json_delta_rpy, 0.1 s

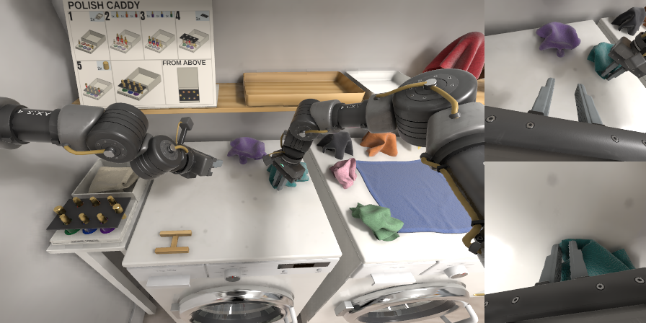R 616 -157 17, 1 18 -98, 85 51 10, 14. L 586 59 168, 65 -44 -62, -56 -83 0, 33. Base. Head -3 41. Camera 134 -4 558, 75 -4 -66, -5 -100 0

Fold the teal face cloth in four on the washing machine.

{"right": {"position": {"x": -0.2, "y": -0.3, "z": 0.4}, "rotation": {"roll": 0.1, "pitch": -0.3, "yaw": 0.0}, "grip": 0.07}}
